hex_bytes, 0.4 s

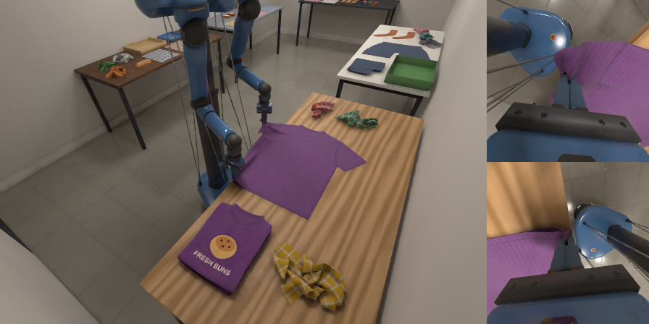R -80 948 918, -4 100 2, -84 -5 54, 4. L 103 918 1362, 0 100 0, 99 0 -10, 5. Base. Camera 1798, -3 68 73, 100 4 0

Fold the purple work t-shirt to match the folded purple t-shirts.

8097417347088047FFEE474C97761A81B805983ED0800800800
